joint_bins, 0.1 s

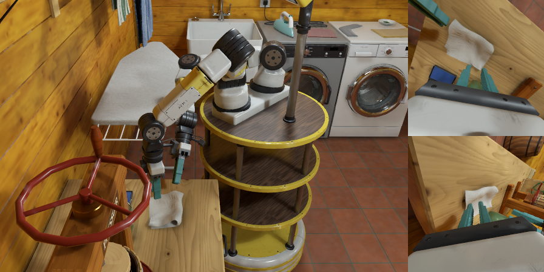R joints -35 104 66 100 -127 29 96, 28 518 60, -43 63 -64, -69 23 69, 17. L joints -38 -48 -123 102 -52 49 1, -37 670 133, 0 0 -100, -89 45 0, 30. Camera -846 1279 986, 59 -61 -53, -72 -70 1

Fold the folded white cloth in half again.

126 119 125 135 125 130 118 58 128 128 128 128 128 128 128 69
